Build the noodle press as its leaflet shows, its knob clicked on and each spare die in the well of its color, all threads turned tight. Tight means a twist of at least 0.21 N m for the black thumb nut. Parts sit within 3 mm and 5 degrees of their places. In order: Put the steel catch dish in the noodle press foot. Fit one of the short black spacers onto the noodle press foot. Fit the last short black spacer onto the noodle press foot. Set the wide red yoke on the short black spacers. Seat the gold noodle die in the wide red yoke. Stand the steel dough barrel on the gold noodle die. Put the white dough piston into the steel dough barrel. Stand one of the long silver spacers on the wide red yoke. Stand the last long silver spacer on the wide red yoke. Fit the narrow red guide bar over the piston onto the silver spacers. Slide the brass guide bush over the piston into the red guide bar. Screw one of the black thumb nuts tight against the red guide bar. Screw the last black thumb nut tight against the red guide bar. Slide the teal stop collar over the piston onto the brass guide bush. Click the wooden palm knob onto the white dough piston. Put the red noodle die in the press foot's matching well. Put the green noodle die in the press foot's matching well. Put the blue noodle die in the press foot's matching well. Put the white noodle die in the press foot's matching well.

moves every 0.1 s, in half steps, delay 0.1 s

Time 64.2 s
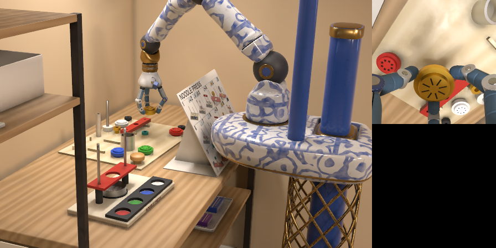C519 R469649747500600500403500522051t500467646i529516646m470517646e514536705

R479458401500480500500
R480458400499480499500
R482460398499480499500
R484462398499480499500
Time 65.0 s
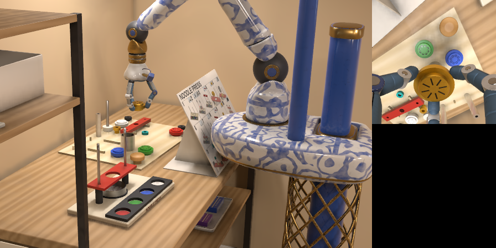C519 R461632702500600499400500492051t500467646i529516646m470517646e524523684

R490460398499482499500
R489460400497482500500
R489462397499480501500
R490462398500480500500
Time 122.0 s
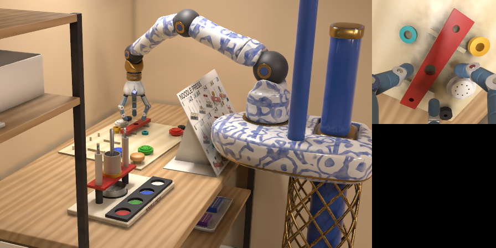C519 R453665774500600500409500542064t500460647i534520647m466520647e503565722

R500516497
R500532497
R500538497
R500536497t500504500i497498500m503498500
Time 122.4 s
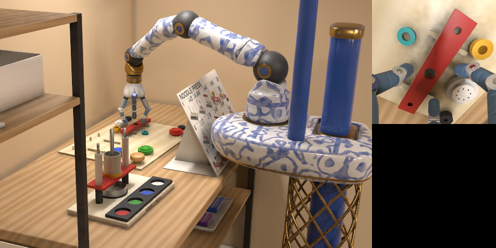C519 R453668774500600500409500542064t500460647i534520647m466520647e503567722

R499522499t500506500i495497500m505497500
R500510500
Rt500506500i495497500m505497500
Rt500506500i495497500m505497500
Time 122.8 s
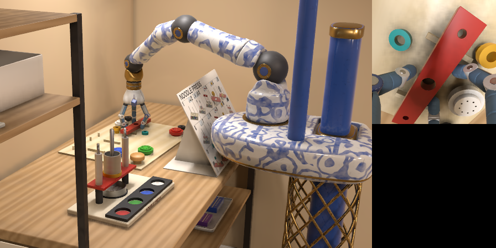C519 R453674773500600500409500542055t500465647i531518647m469518647e502570723

Rt500506500i495497500m505497500
Rt500501500i495497500m505497500
Ri495497499m500500499
Ri495496499
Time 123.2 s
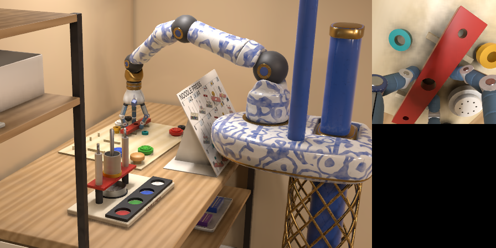C519 R453674773500600500409500542046t500468648i526516647m474516647e502570723

Rt500501499i495496499
Rt500503499i499498500m502498500
Rt500509497i493495497m508495498
Rt500514495i488492494m514491495
Rt500517494i484490492m516490493
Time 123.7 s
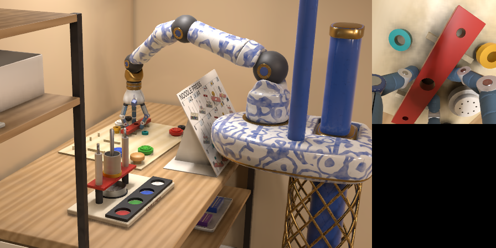C519 R453674773500600500409500542043t500468647i523514647m475515646e502570723

Ri487490494m512490495
Rt500516495i492489496m507490496
Rt500515495i495489497m504490497
Ri496488496
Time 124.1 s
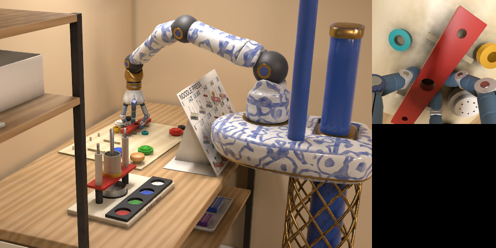C519 R453674773500600500409500542033t500469647i516514644m483514644e502570723

R500496500
R501482499i497487496m503489497
R500464494
R500448475
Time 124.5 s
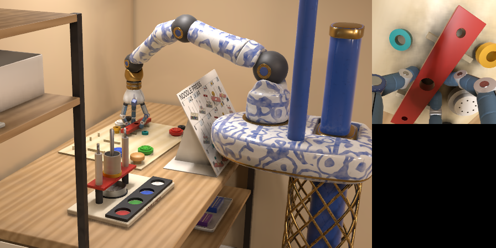C519 R453673773500600500409500542033t500468647i516513644m483513644e502569723

R499436452
R500436428t500517494i498488496m502489497
R499444412
R497452408i499487497m501489497e506440433
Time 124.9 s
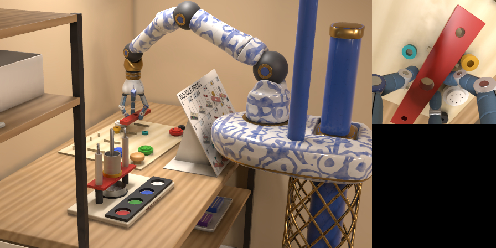C519 R453659761499600500409499542033t500468647i516512644m483512644e504552712

R497456402
R496460401i491492495m509493495
R497462402
R497462402
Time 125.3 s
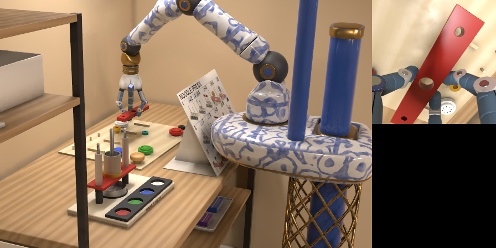C519 R452651742499600500409499542033t500468647i517512644m483512644e506543701

R496460401
R494458402
R494458405499498499500
R493456407
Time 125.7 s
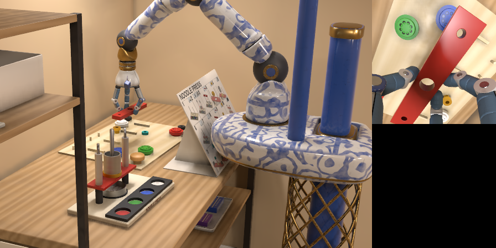C519 R451641718499600500409499542031t500469647i515513644m485513643e512533685

R493456404
R493456404m505492497
R494458405
R493460404
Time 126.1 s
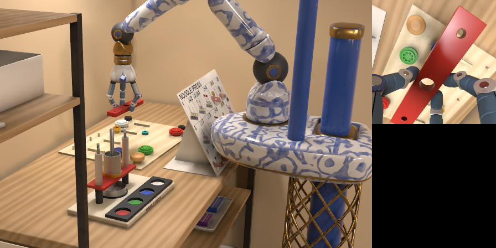C519 R449632696500600500409500542031t500469647i514513644m485513643e517527676

R494464402
R494468402
R496472401i494490496m505491497
R496476398
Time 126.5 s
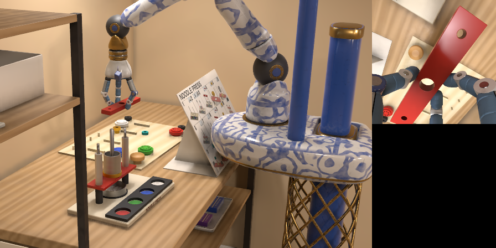C519 R448625678500600500409500542031t500469647i514513644m485513643e520526670

R497480397500498500500e508504457
R500486397e506506456
R500488397e502510460
R500492397e499512460
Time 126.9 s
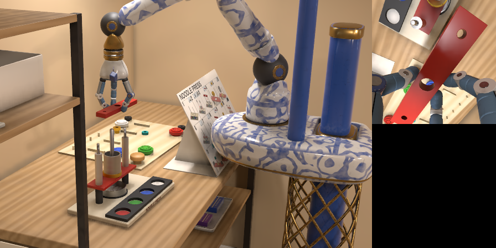C519 R447621655500600500409500541031t500469647i514513644m485513644e522526660

R498496398
R500500400
R502504412i495489496m505491496
R502508438
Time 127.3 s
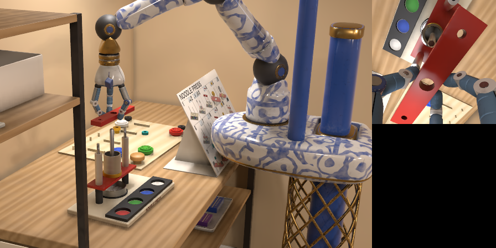C519 R447620632500600500409500541031t500469647i514513644m485513644e521530651

R501510459497498500500
R500506480
R500500497499500501500
hold
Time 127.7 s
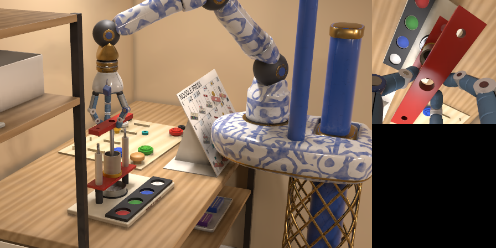C519 R447622621500600499408500540031t500468647i515513644m485513644e520533647

hold
hold
R500502503499500496500
R499506504498500490500
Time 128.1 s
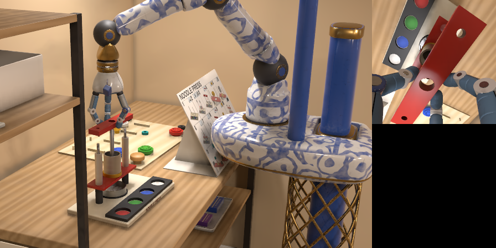C519 R447622622499600499409500540031t500468647i515513644m485513644e520533647

R499508504
R499510501500500497500
R503508500
R500508500i495489496m504490496
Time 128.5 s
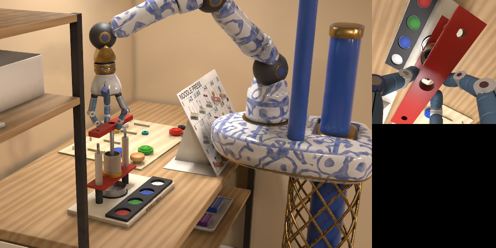C519 R447624622504600498409504540031t500468647i515513644m485513644e517535647

R500510500
R501510501
R501508501
R500508500
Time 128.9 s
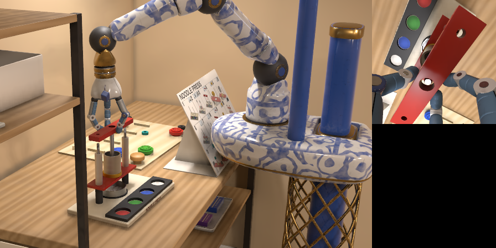C519 R447627622504600498409505540031t500468647i515513644m485513643e517536647

R500508500
R500508500
R501510501
R501510501
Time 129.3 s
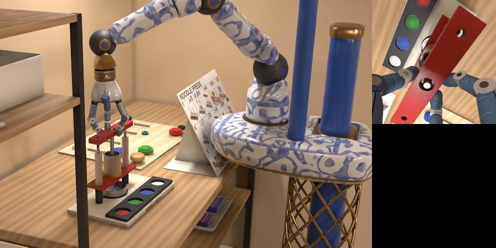C519 R447629622504600498409504540031t500468647i515513644m485513643e516537647

R500508500
R500508500
R500510500
R501510501
